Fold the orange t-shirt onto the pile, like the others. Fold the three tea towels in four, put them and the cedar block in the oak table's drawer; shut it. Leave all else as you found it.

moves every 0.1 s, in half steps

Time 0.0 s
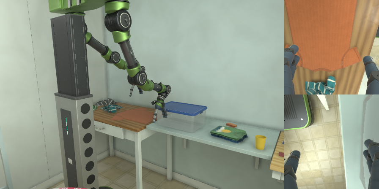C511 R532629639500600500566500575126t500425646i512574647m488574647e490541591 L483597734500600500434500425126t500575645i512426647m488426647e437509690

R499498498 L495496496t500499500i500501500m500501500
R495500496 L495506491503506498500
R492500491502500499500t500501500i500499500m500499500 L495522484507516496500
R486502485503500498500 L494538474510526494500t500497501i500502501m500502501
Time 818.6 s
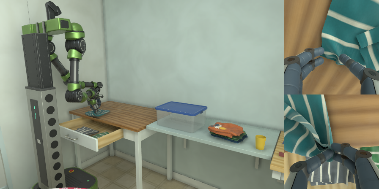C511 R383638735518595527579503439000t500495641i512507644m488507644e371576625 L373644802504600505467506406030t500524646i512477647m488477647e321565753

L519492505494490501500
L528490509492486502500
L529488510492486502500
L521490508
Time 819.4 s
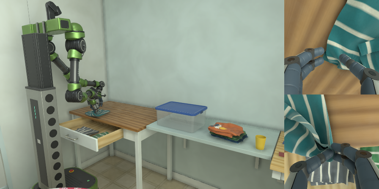C511 R383638735518594527579503439000t500495641i512507644m488507644e371576625 L378642804502600501475502403030t500524646i512477647m488477647e327559758

L499500498
hold
R499498498e500508500 L499502498e501508502
Re500516500 L499510498e501516502
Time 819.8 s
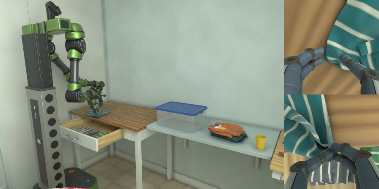C511 R383638735518594527579503439000t500495641i512507644m488507644e371576625 L378642804502600501475502403030t500524646i512477647m488477647e327559759

Re500526500 L498520497e501526502
Re500532500 L499528498e501530502
Re500534500 L499530498e501532502
R500500500e501530502 L499526498e502528503
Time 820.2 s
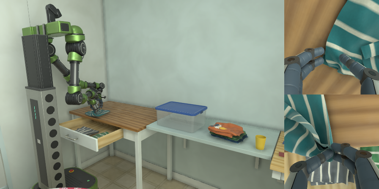C511 R383638735518594527579503439000t500495641i512507644m488507644e371581624 L378647804502600501475502403030t500524646i512477647m488477647e327564758

Le502516503
L499506498
hold
hold
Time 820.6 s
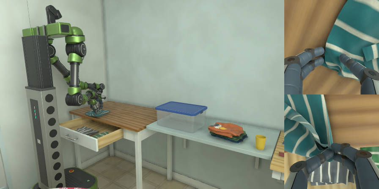C511 R383638735518594527579503439000t500495641i512507644m488507644e371583624 L378649804502600501475502403030t500524646i512477647m488477647e327566758

L500506500495500503500
L500512500491500505500
L500516500491500505500
L499516498
